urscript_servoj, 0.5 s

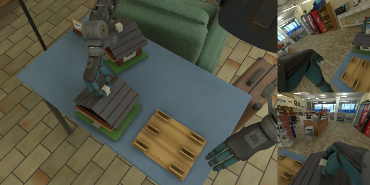R joints 77 80 -82 100 105 -39 20, 571 -356 175, 2 52 -85, 100 2 4, 19, tips 16 30 124, 22 63 125, 4 64 126, -13 58 122. L joints 68 33 -43 104 59 -90 28, 577 103 307, 3 -8 -100, -90 44 -6, 96, tips 15 12 123, 21 -106 124, 4 -106 125, -13 -107 122. Torso joints 328. Base. Camera 878 12 960, -41 -28 -87, -58 82 1
servoj([1.3442, 1.4021, -1.4396, 1.7513, 1.8267, -0.6732, 0.3456]) # right
rq_move(205) # right
set_thumb([0.016, 0.030, 0.124]) # right
set_index([0.022, 0.063, 0.125]) # right
set_middle([0.004, 0.064, 0.126]) # right
set_ring([-0.013, 0.058, 0.122]) # right
servoj([1.1883, 0.5776, -0.7547, 1.8120, 1.0347, -1.5641, 0.4877]) # left
rq_move(0) # left
set_thumb([0.015, 0.012, 0.123]) # left
set_index([0.021, -0.106, 0.124]) # left
set_middle([0.004, -0.106, 0.125]) # left
set_ring([-0.013, -0.107, 0.122]) # left
set_torso([0.328])
set_base([0.000, 0.000, 0.0000])

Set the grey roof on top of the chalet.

servoj([1.3494, 1.3902, -1.4367, 1.7381, 1.8252, -0.6987, 0.3571]) # right
rq_move(187) # right
set_thumb([0.016, 0.025, 0.124]) # right
set_index([0.022, 0.068, 0.125]) # right
set_middle([0.004, 0.068, 0.125]) # right
set_ring([-0.013, 0.063, 0.122]) # right
